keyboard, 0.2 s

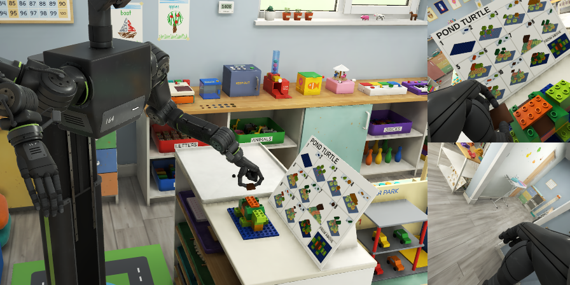R -306 489 810, -1 100 0, 63 0 -77, 81, tips 13 -10 103, 18 89 104, 3 90 105, -11 90 102, -24 88 86. L 171 805 1466, 6 97 -25, -98 1 -20, 16, tips 15 -19 91, 14 -58 92, 5 -38 53, -8 -36 47, -18 -35 43. Base. Camera 910, 2 40 92, 100 -5 0

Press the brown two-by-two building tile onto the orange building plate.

R> s1 L> d3 f8 s24 q2 x15
